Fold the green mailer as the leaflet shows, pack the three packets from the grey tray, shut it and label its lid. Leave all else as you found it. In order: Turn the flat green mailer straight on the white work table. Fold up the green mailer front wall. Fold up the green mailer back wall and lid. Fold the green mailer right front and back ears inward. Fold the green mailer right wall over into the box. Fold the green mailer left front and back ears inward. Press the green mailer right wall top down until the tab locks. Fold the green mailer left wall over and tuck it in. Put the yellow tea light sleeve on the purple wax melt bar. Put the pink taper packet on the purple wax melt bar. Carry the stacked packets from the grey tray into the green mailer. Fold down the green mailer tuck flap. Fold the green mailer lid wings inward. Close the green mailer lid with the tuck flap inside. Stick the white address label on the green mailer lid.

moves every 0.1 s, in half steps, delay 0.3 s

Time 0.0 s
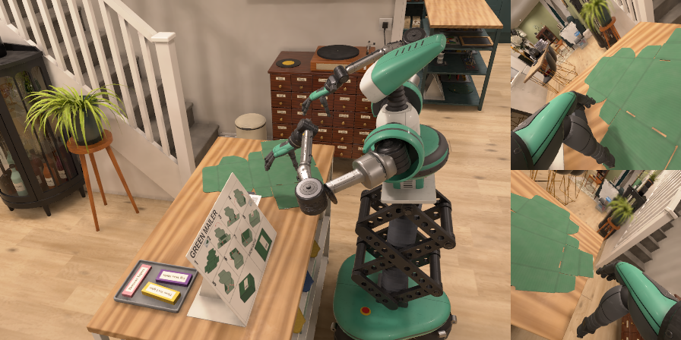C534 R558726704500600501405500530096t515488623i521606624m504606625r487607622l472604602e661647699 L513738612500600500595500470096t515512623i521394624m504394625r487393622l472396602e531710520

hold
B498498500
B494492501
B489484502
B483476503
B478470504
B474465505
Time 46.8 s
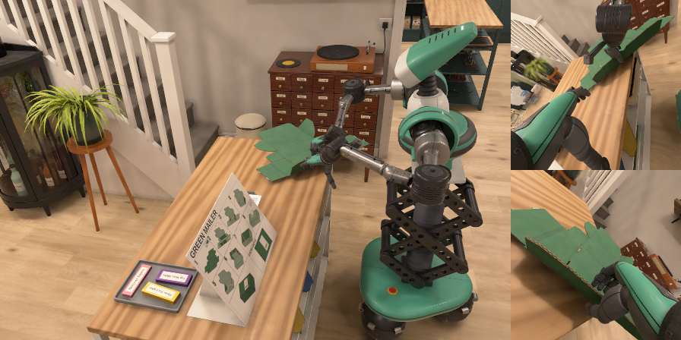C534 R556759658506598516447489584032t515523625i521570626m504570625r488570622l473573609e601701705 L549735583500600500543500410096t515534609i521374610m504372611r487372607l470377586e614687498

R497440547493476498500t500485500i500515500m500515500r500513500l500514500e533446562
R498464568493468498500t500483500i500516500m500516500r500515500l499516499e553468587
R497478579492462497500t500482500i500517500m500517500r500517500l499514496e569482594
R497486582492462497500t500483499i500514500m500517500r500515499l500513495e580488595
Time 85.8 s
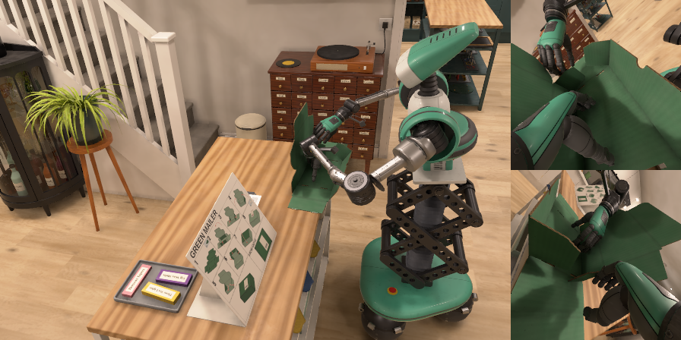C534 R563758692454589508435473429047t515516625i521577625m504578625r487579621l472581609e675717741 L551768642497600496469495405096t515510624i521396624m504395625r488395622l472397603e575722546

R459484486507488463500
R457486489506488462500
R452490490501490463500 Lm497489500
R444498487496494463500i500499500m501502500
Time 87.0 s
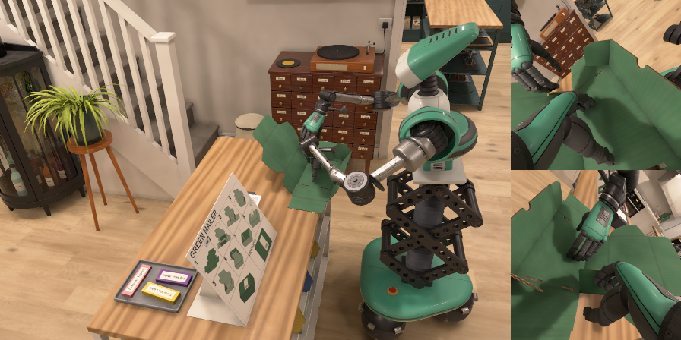C534 R554752684489598516436505423048t515516625i521578625m504579626r487579621l472581609e644728732 L551768642497600495469495405096t515510624i521396624m504395625r488395622l472397603e575723546

R552502550489506529500
R545500548489506524500
R531500539489506521500e548342531
R524500529490502515500e512330522
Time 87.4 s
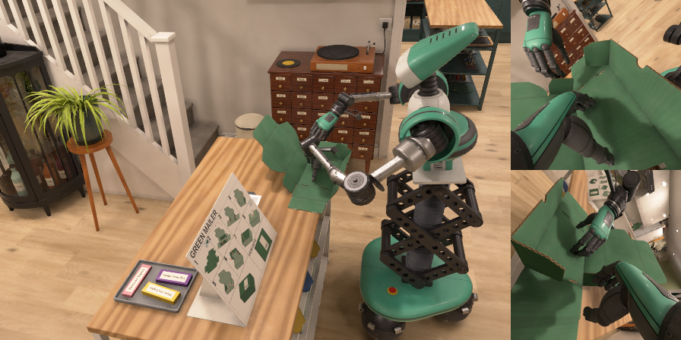C534 R563753689466593515433487427048t515516625i521578625m504580626r487579621l472581609e668722740 L551768642497600496469495405096t515510624i521396624m504395625r488395622l472397603e575723546

R516502518e497386508
R508502509e499454499 Lm497488500
Re501494499
Lm497489499
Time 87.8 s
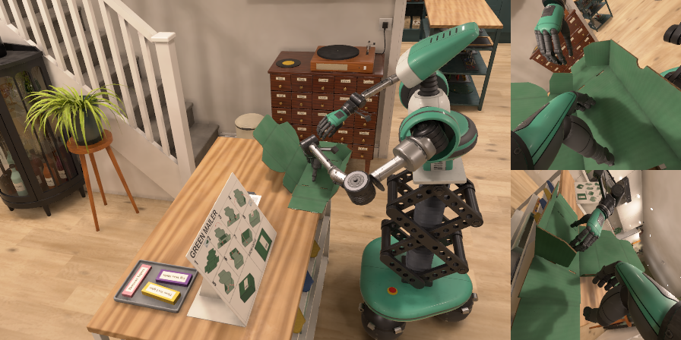C534 R570753697452587510434472431048t515516625i521578625m504579626r487579621l472581609e680692746 L551768642497600496469495405096t515510624i521396624m504396625r488395622l472397603e575722546

Rt500499500i500501500r500501500l500501500
R496506507502498493500t500496500i500504500m500503500r500504500l500504500
R495510510505494482500e501536499
R500512508507490475500
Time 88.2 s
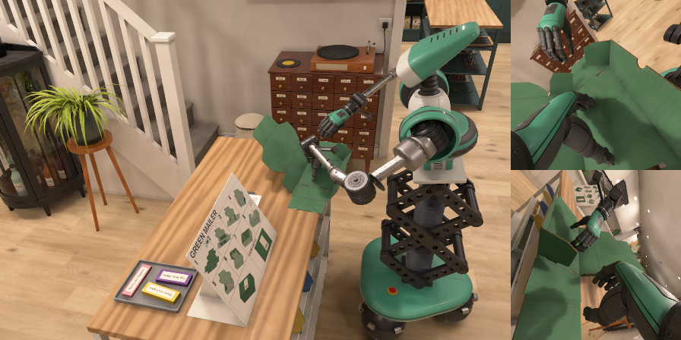C534 R572753697452587509434470431048t515516625i521578625m504579626r487579621l472581609e679686746 L551768642497600496469495405096t515510624i521396624m504395626r488395622l472397603e576722546

R501512507505486470500
R503510506505484468500
R501514504506482465500
R503516506507484466500
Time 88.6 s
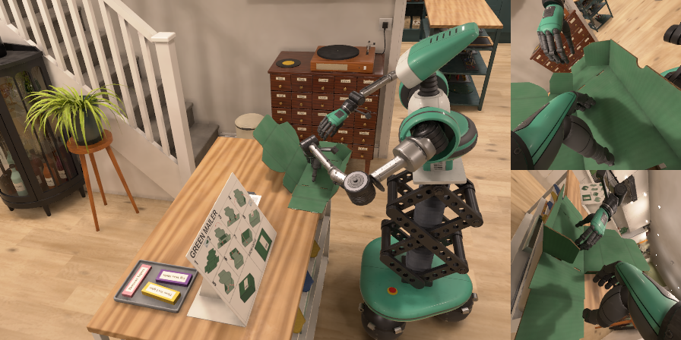C534 R572754699461591510434479428055t515512625i521582625m504582626r487582621l472585609e680694746 L551768642497600496469495405096t515510624i521396624m504395625r488395622l472397603e575723546

R501520507507484466500
R501526507508486468500 Lm496489499
R500544506507488472500
R500556506505490479500 L501514501489496500500
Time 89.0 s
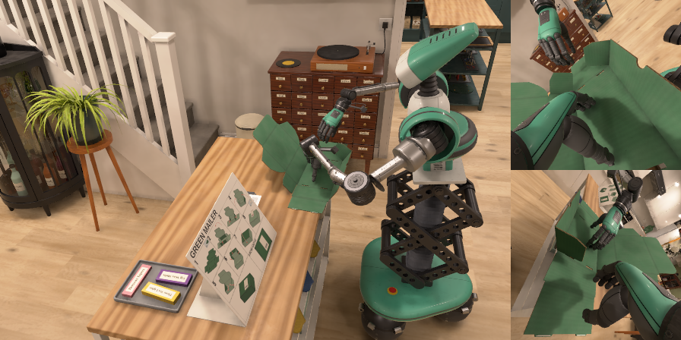C534 R574757699481598510440497420055t515512625i521582625m504582626r487583621l472585609e674713743 L551768642497600496469495405096t515510624i521396624m504395625r488395622l472397603e575723546

R498550504 L506482497489490500500
R498534504 L509454495490482501500t500502500i500499500m497489498r500498500l500499499
L516440494493472501500t500507497i500493497m501495496r500493497l500496497
L526450490496464501500t500513494i500488493m503495494r500488494l500490493
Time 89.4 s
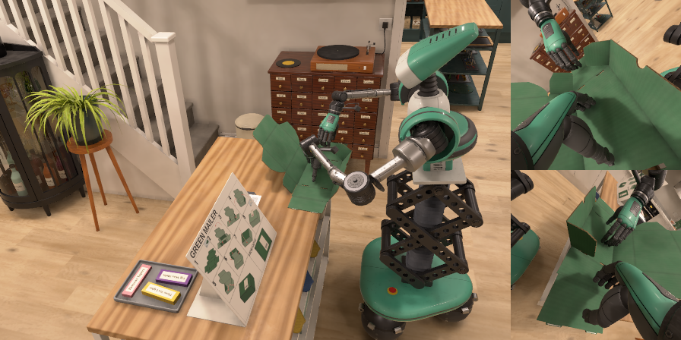C534 R575764700499599514448511415055t515512625i521582625m504582626r487583621l472585609e665721740 L552768642497600495470495405096t515510624i521396624m503394625r488395622l472397603e575723546

L526460490497460500500t504515491i500485490m503492492r500486491l499485489
L524464491499460499500t501511493m502495494r500490493e504480475
L526464492499462499500t503507495r500494496l499494494
Ri500502501 L526464492499462499500t499502498l500497497
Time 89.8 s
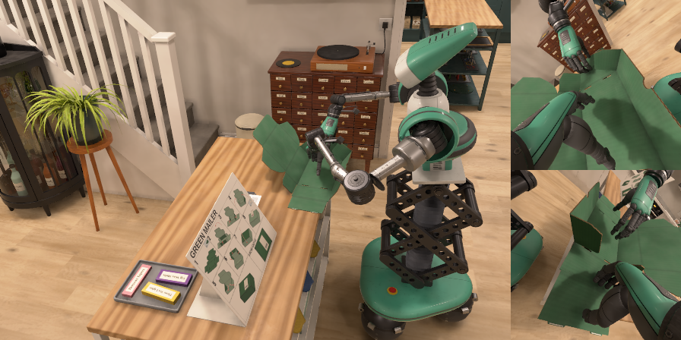C534 R575768700499599513449511415055t515512625i521582625m504582626r487583621l472585609e665723739 L555759640498600491487491401096t515518620i521389621m502383621r488388619l473394601e575719543

L526466490499462499500t498500499r500499499
L524468491497460500500
R501510501 L526472492497460500500
Ri501503500 L527480497499462499500
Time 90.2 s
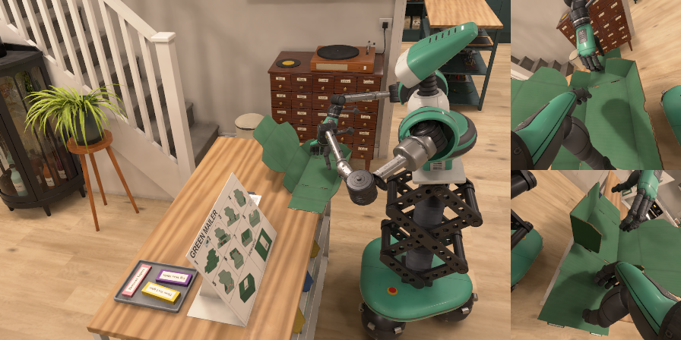C534 R575768700499599513449511415055t515512625i521581625m504582626r487583621l472585609e665722739 L560751638501600490514490401096t518529613i521378614m504378615r488378612l472384593e576716538

L528492498497462497500
L531504501493462496500
L533510500493462496500
L534514501493462496500
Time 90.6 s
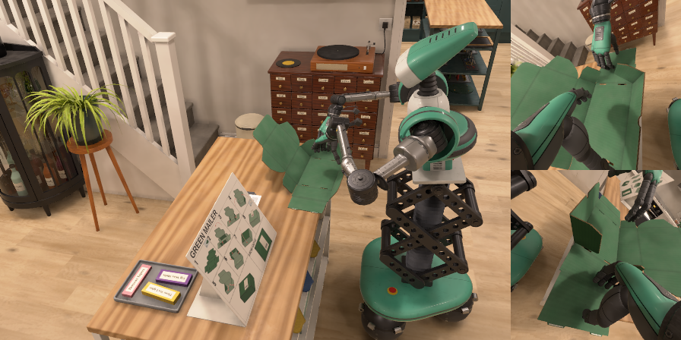C534 R575768700499599513449511415055t515512625i521581626m504582626r487583621l472585609e665722739 L566745637504599490541489409096t515528614i521378614m504378615r488377611l472382592e576715537

Ri501504500 L534514501495462494500
L531520501495464494500
L527540502493468496500
L520562501494476497500
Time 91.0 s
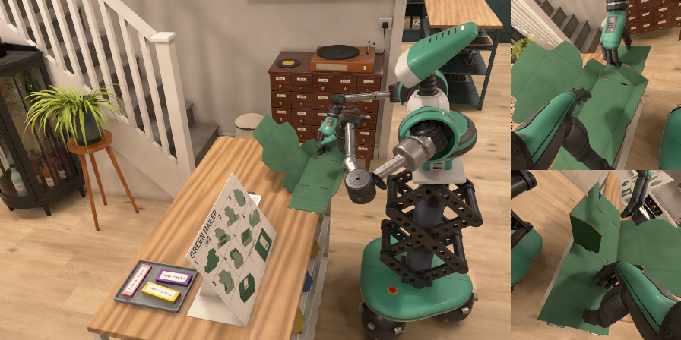C534 R575768700499599513449511415055t515512625i521581625m504582626r487583621l472585609e665722739 L572747636510599488563485424096t515528614i521378614m504378615r488377611l472382592e575717540

L511584500497486497500e514526498
L504586499
Ri500504501 L499562499
R503500500 L499534499
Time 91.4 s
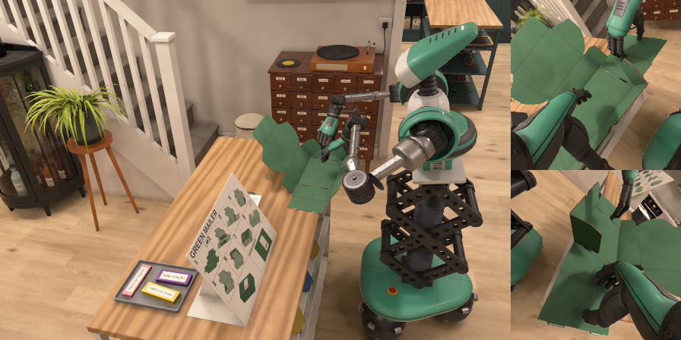C534 R575768700499599513449511415055t515512625i521582625m504582626r487583621l472585609e665722739 L578754637516598488578480440096t515528614i521378614m504378615r488377611l472382592e575721545

R506470500497502503500 L499518501
R510446496490506510500i501504500 L500516500
R514444492484508518500i500499500
R517462486478510523500i500497500
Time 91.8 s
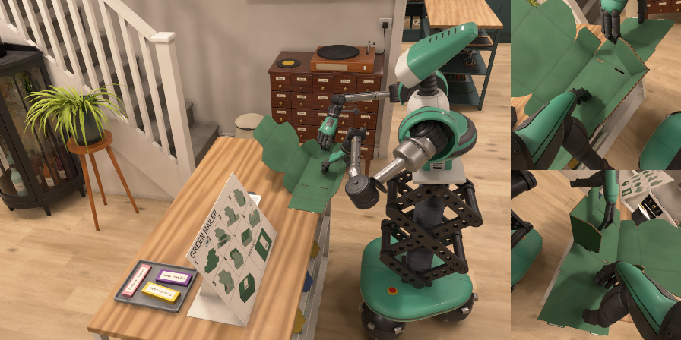C534 R575767700500599513449511415055t515512625i521582626m504582626r487583621l472585609e665722739 L579767636517598488579479442096t515528614i521378614m504378615r488377611l472382592e578725543

R516472485476510525500 Lm500498501
R515476484476510525500e558428512
R512478483479508522500e548448505
R509480483479506519500e547496492 Lm501497501
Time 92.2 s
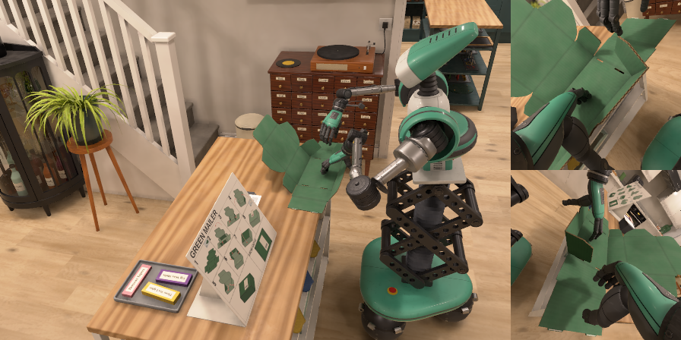C534 R578758698489599503444497417056t515512625i521584626m504582626r487583621l472585609e673714743 L578768637515598489579482442096t515528614i521378614m504379614r488377611l472382592e578725543

R510482485479508519500
R513480485478510520500 L500510500
R512482489482508519500
R506490495
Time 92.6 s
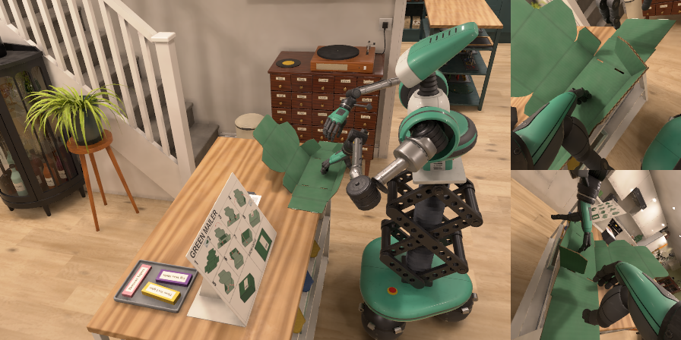C534 R580753694473596490442475422056t515512625i521583626m504582626r487583621l472585609e684705744 L578768637514598490580482442096t515528614i521378614m504378614r488377611l472382592e578725543

R500498500497500503500 Lm501496501
R499502501499500499500
hold
R501502499
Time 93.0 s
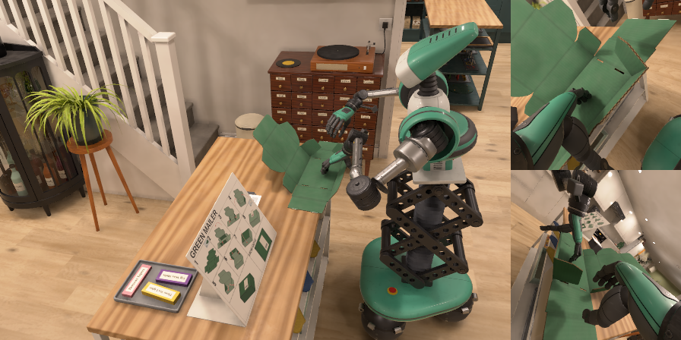C534 R582749691461590481442460429056t515511625i521583626m504582626r487583621l472585609e694717736 L579768637514598490580483442096t515528614i521378614m504378615r488377611l472382592e578726543

R529512493491496505500 Lm501495500
R561524484484494512500
R583534480477492516500 Lm501495499
R587534479477492516500e590548386 Lm501494499
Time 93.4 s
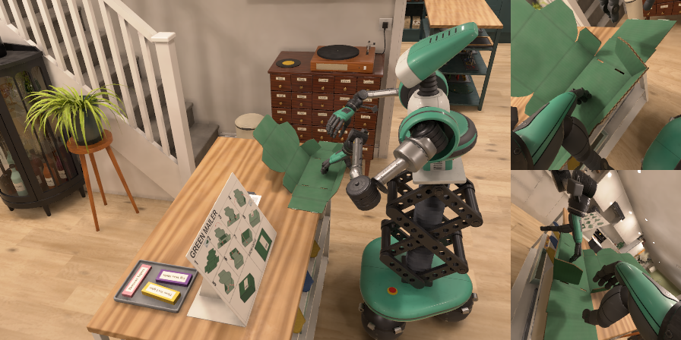C534 R582749691461590480442459429056t515511625i521583626m504582626r487583621l472585609e694718736 L578768637514599490580483442096t515528614i521378614m504379616r488377611l472382592e578726543

R584538479477490516500e576530391
R580544480480490516500e562516402 Lm501495499
R560562485484492512500e538514426
R536580489491496505500e514516454
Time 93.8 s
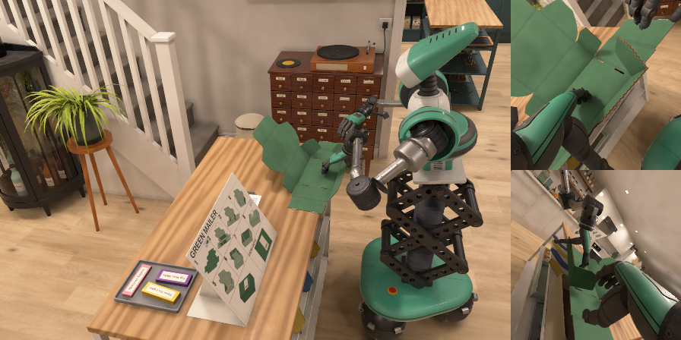C534 R596755687454582466450445433056t515512625i521583626m504582626r487583621l472585609e711729717 L579768637514599490580483442096t515528614i521378614m504378615r488377611l472382592e578726543

R516594491496498501500e495520474
R507596493
R499594496 Lm502495499
R494592497
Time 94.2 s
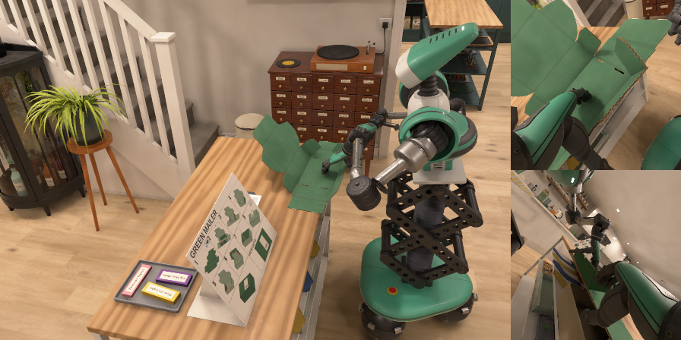C534 R609766683449573455459433438056t515511625i521583626m504582626r487583621l472585609e719733701 L579768637514599490580483442096t515528614i521378614m504378615r488377611l472382592e578726543

R489588497
R485586498
R467568506e454534510
R447546516 Lm501497500
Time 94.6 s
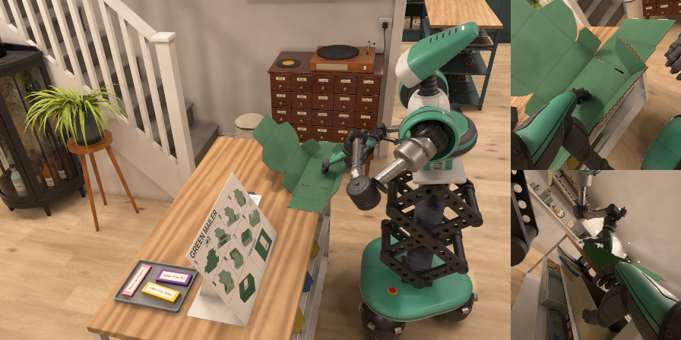C534 R609785682448573454460433438056t515511625i521583626m504582626r487583621l472585609e715739697 L579768637514598490580483442096t515528614i521378614m504377615r488377611l472382592e578725543

R431516526
R427492530
R447464522 Lm501498501
R477448510
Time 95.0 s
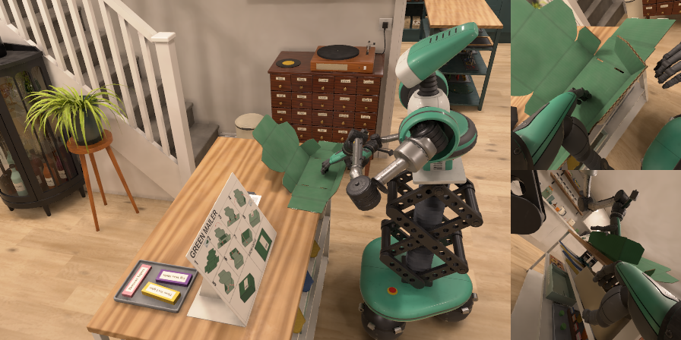C534 R603799683449573454460433438056t515511625i521583626m504582626r487583621l472585609e706746698 L579768637514598490580483442096t515528614i521378614m504376614r488377611l472382592e578726543

R496438501 Lm500498501
R501436499 Lm500499501
R500436500
R499436501499498499500e513478523
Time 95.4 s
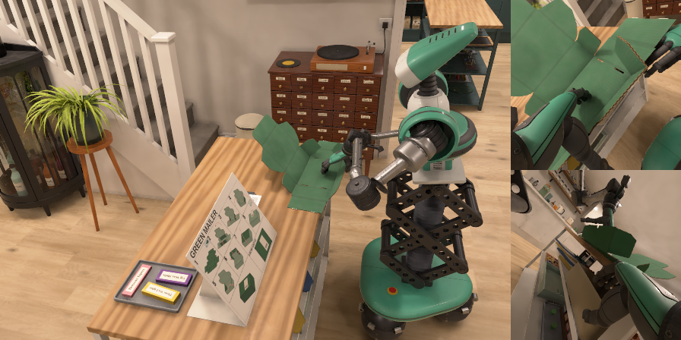C534 R593794687449573455459433438056t515511625i521583626m504582626r487583621l472585609e699748703 L578768637514598490580483442096t515528614i521378614m504376615r488377611l472382592e578726543

R496436498497490497500m499502499e499478537 Lm500501501
R494438497496482493500 Lt501498502i500501502m500504503r500502502l500501501
R486442488497478491500m500503500 L499508501t501498501i499500500m500503501r500503503
R481444477500478489500m500503500 L496508501t500491504i500504502m500505502r500505504l500503503
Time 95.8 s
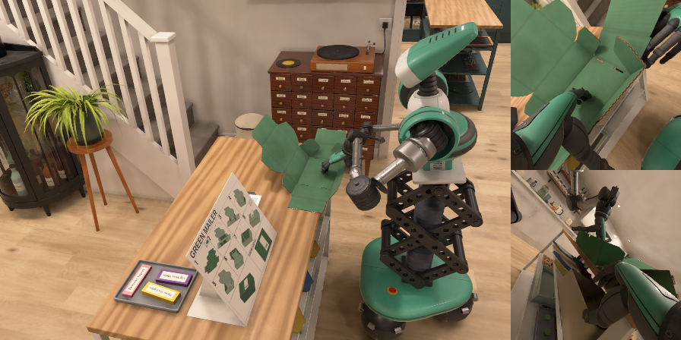C534 R593781687449573455459433438055t515511625i521583626m504580626r487583621l472585609e703745705 L578768637514598490580483442096t515528614i521378614m504375614r488377611l472382592e578726543

R477450467500478489500m500503500 L494506503t500482507i500509503m500508503r500504503l500503503
R480456467500480489500 L494504503t501478508i500511505m500509504r500503502
R496472501500488492500 L496504504t501477506i499511504m500509504
R511488544500494497500m500504500 L494504503t501489503i500505502m500506503
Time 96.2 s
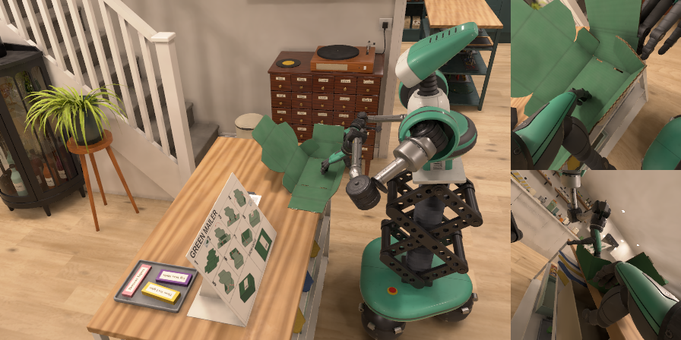C534 R591769684460576448464435433056t515511625i521583626m504582625r487583621l472585609e698741715 L578768637514598490580482442096t515524616i521380615m504377614r488380614l472384594e578725543

R503496568501496499500 L493504504t500498501i500502501r500502501l500502501
R479498566503492497500 L493504507t501507499i500498500m500502502l500502502
R449496553504488493500i500500499e426490541 L493502507t500511497i500495499m500500502r500503502l500502502
R432494536506486492500 L491502505t500510497i500496500m501500502r500504502l500503502
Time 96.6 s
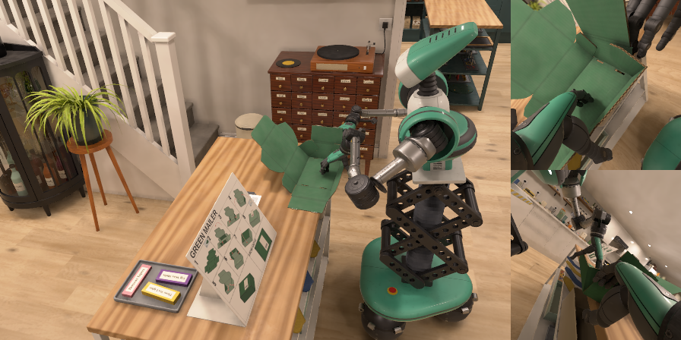C534 R591763684470578445467437430056t515511625i521583626m504583625r487583621l472585609e692739721 L577767638515598489579481442096t515502623i521390619m504383617r488383616l472386596e578725544

R441494501m500500501 L493502504t500504499i500500501m501501502r500504502l500503502
R460496463501496499500m500499500 L493502504t500499500i500503501l500502501
R475494441 L496504504t500496501i500504501m500501502r500502501l499500500
R479490443m500499500 L496506504t500495501i500503501l499499499
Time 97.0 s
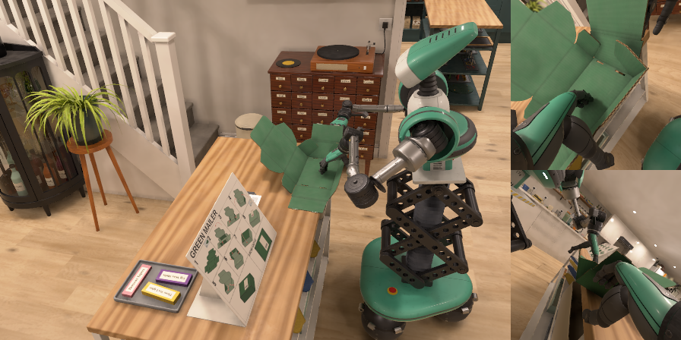C534 R585762694476580445469440426057t515511625i521582625m504585625r487583621l472585609e680738728 L575767639516598489579481442096t515510622i521387619m503386619r488386618l472389597e577725545

R484492463 L494506505t500495501i500502501m501500501
L493508504t500495501i500502501m501500501
L494508505t500496501i500503501r499501501
L494508505t500496501m501499501l499498499
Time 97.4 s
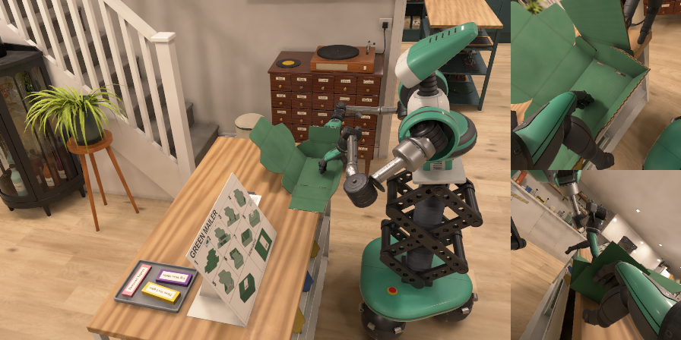C534 R577761686479581445471441425056t515511625i521583625m504582625r487583621l472585609e673740726 L574766640515598489579481442096t515509622i521390620m503390621r488390620l472395602e577725546

R500500500 L494510505t500495501i500502501m501498501
Rm501503501 L491510505t500494502i500502501m501498501
L491510505t500493502i500503501r500501500
Rm501503500 L493512507t500491503i500506503m501499503r500505501l500503502
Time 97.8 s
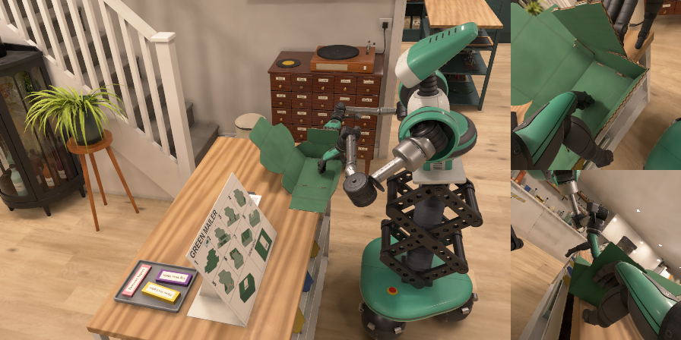C534 R576760684478581445471441425055t515511625i521583625m504581625r487583621l472585609e672741726 L572766641515598489580481443096t515506623i521393622m503394621r487391620l472396602e576725547

L493512507t500498502i500502502m501497503
Rm500503500 L491514505t501503501i500498501m501495502
Lt501500501i500501501m501498502r500503500l501502501
Lt501491501i500509502m501502501r500508500l501506503
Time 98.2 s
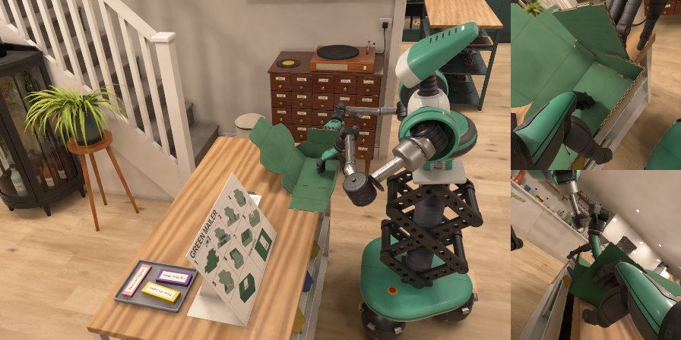C534 R576760684478581445471441425056t515511625i521583625m504581626r487583621l472585609e673741726 L571766642515598489579481442090t514503624i521397623m503399623r487393621l471395602e576725548

Rm500503500 Lt500488501i500510502r500510500l501508504
Lt500490500i500508501m501501501l500506503
Rm500503500 Lt500493500i500508502
R497500500501500499500 L503514497495502491500t500493499i500510501m501501500r500503500l500502501
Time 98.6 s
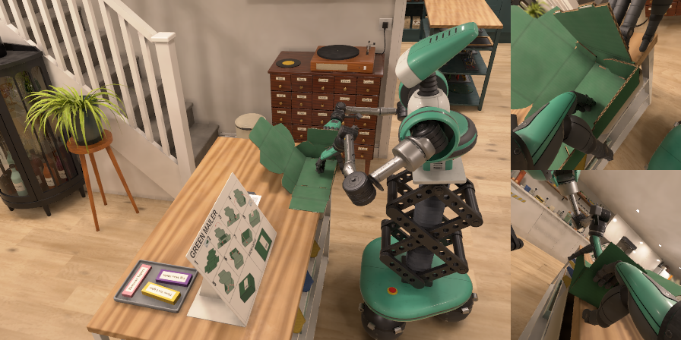C534 R576760684478580445471441425056t515511625i521583625m504582625r487583621l472585609e673741726 L570766643514598489580482442085t515502626i521399625m503404625r487399621l472400604e576725548

R496500501 L501512499492502486500t500493499i500511501m501502500l500502501
R496500504 L499510499489502480500t500492499i500513501m501504500r500503500l500503501
R496502504 L500510497490500477500t500490499i501517501m500507500r500506500l500505501
R490496507499498501500t500499500m499504500r500501500 L502510496491500476500t500489499i501518501m500508500r500507500l500506501
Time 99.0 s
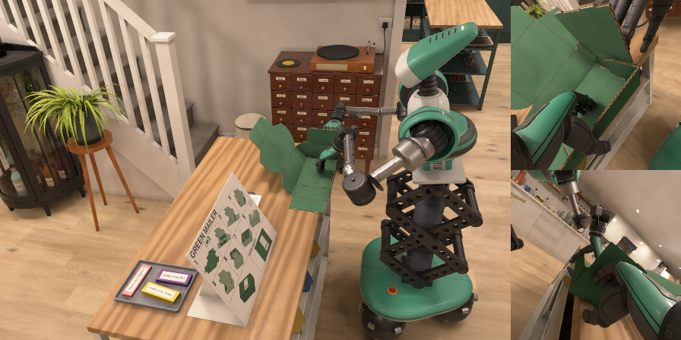C534 R576760684478581445471441425056t515511625i521583625m505582625r487583621l472585609e673741726 L570766643515598490580482442073t516491626i520401626m503406625r487407621l472406607e576725548

R480484508494496503500 L503510494490502474500t500496499r500507500l500506501
R470474509490492504500l500501500 L502510496489502480500t500495499i500516500m500506500r500508500l500507500
R464470509487492504500 L502510496492502486500t499494499i500513500m500507500r500508500l500507500
R467470506489492502500t500499500i500501500r500501500l500501500 Lt500491498i500511499m500507499r500507500l500506500
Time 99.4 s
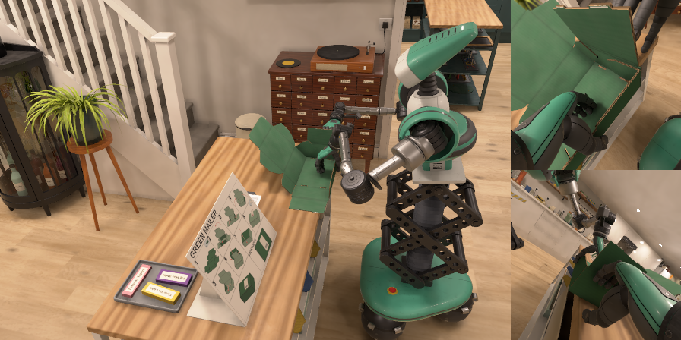C534 R575760685478580445471441425057t515511625i521583625m504584625r487583621l472585609e672741726 L569765644524596487577473443055t516480624i520407625m504413625r487413621l473412609e575724550

R475468496491494503500 Lt499494499m500506500r500506500l500506500
R482468484494498503500t500498500i500502501m500503500r500502500l500502500 Lt499498500r500506500l500506500
R484470474494500503500i500502500 Lt499501501m500503501r500505500l500505500
R487478466496500501500t500498500i500502500r500502500e489502497 L501500499499500499500t500502501r500504500l500504500
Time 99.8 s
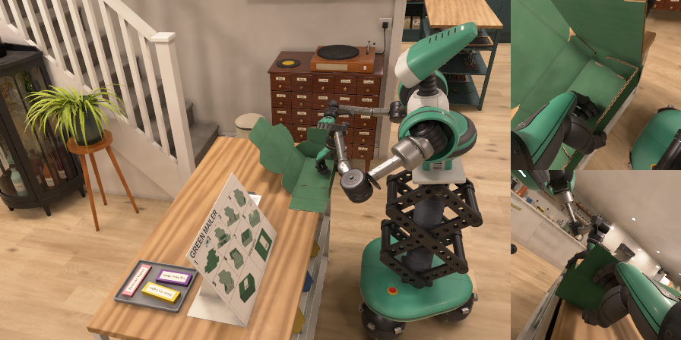C534 R569754687480575437477434428058t515511625i521583625m504585625r487584621l472586609e663742725 L569766643532593483574464443036t516474623i520425625m504422624r487423621l472421609e575724552

R487490463496500501500e490504493 Lt500512501i500492501m500494501r500496501l500496500
R487502460494500503500e491510487 L501500501t500512501i500491501m500490501r500487500l500487500
R487510457493500501500i500503500 Lt500505501i501498501m500498501r500496500l500496500
R489514461500500500500t500499500i500505500m500502500r500501500l501501500 Lt500505501i501494501m500495501r500495499l500496500
